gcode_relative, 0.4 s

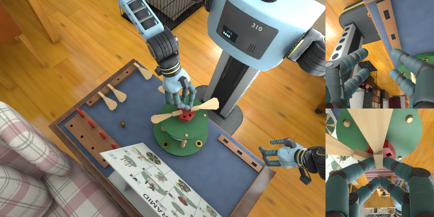R 424 9 240, 2 50 -86, -100 5 1, 7, tips 18 -12 130, 19 10 130, -19 7 130, -19 -4 131. L 314 323 147, -15 -41 -90, 93 -35 0, 33, tips 19 24 131, 19 -25 131, -19 -25 131, -19 24 131. Base. Camera 727 169 884, -34 -28 -90, -68 73 3

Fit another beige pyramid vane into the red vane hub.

T1 G91 G1 X0.1 Y0.4 Z-8.5 A0.0 B0.0 C0.0 S0.0
T2 G91 G1 X0.0 Y0.0 Z0.0 A0.0 B0.0 C0.0 S33.6
